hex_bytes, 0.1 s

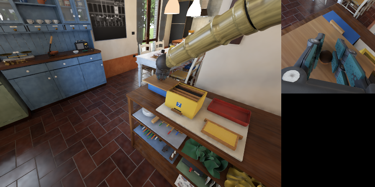R 149 317 703, 13 65 75, 98 0 -18, 26. Base. Camera 540, 0 55 83, 100 0 0

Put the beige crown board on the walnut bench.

7EA70086F800800800E46800800800
